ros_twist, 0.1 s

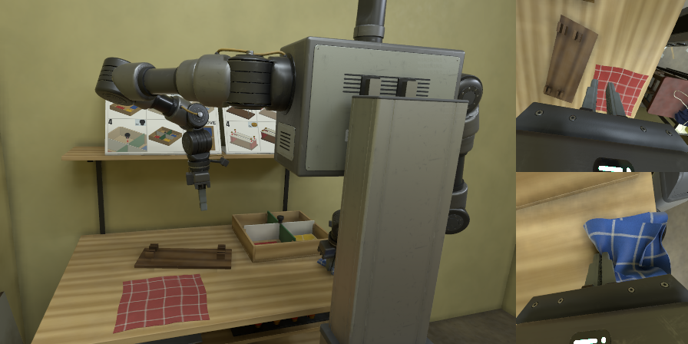R 366 -130 17, 35 -4 -93, 5 -100 6, 3. L 397 326 256, 0 -10 -99, -100 -2 0, 16. Base. Camera -667 417 614, 95 -24 -22, -24 -97 4

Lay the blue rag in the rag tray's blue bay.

right_twist: {linear: {x: 0.000, y: 0.000, z: 0.000}, angular: {x: 0.00, y: 0.00, z: 0.00}}
right_gripper: {position: 0.000}
left_twist: {linear: {x: 0.000, y: 0.000, z: 0.000}, angular: {x: 0.00, y: 0.00, z: 0.00}}
left_gripper: {position: 0.016}
cmd_vel: {linear: {x: 0.000, y: 0.000}, angular: {z: 0.00}}
